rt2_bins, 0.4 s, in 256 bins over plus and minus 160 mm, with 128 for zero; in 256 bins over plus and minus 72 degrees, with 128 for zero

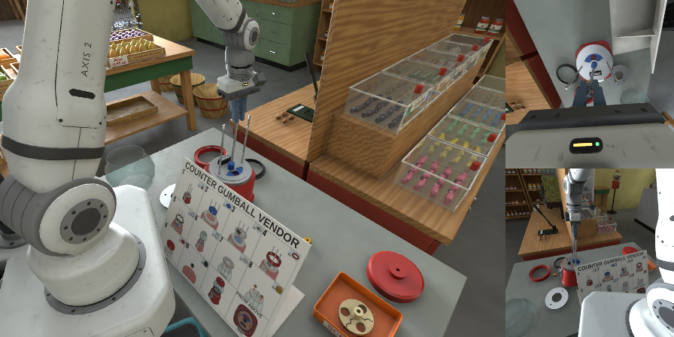R 454 294 345, -2 5 -100, -97 -26 1, 11. Base. Camera 191 -361 722, 34 70 -63, 91 -42 2

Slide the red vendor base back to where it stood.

0 139 129 128 125 130 137 255 128 128 128
